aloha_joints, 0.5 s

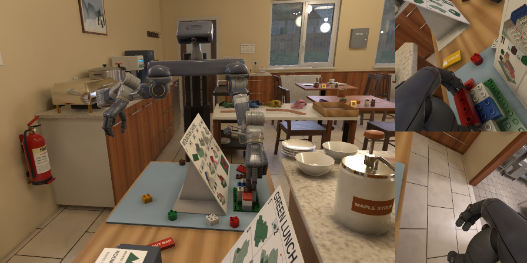R joints 93 83 -70 128 60 -100 69, 356 -397 219, 0 0 -100, 72 -69 0, 42, tips 14 18 124, 23 75 125, 6 75 125, -10 40 66, -21 39 60. L joints 0 49 -10 65 10 -76 -2, 665 121 91, 1 0 -100, -98 22 -1, 57, tips 16 -9 125, 24 -82 125, 7 -82 125, -10 -42 56, -22 -42 51. Torso joints 549. Base. Camera 1507 -141 548, -95 8 -29, 10 99 -3
[-0.006, 0.856, -0.173, 1.140, 0.172, -1.330, -0.040, 0.60, 0.016, -0.009, 0.125, 0.024, -0.082, 0.125, 0.007, -0.082, 0.125, -0.010, -0.042, 0.056, -0.022, -0.042, 0.051, 1.629, 1.443, -1.214, 2.237, 1.054, -1.741, 1.201, 0.44, 0.014, 0.018, 0.124, 0.023, 0.075, 0.125, 0.006, 0.075, 0.125, -0.010, 0.040, 0.066, -0.021, 0.039, 0.060, 0.549, 0.000, 0.000, 0.000]

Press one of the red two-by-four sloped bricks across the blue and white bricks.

[-0.006, 0.857, -0.173, 1.139, 0.172, -1.339, -0.041, 0.45, 0.016, -0.027, 0.123, 0.024, -0.074, 0.125, 0.006, -0.072, 0.124, -0.010, -0.042, 0.056, -0.021, -0.041, 0.052, 1.626, 1.446, -1.210, 2.235, 1.057, -1.744, 1.202, 0.44, 0.014, 0.019, 0.124, 0.023, 0.076, 0.125, 0.006, 0.075, 0.125, -0.010, 0.040, 0.066, -0.021, 0.039, 0.060, 0.548, 0.000, 0.000, 0.000]
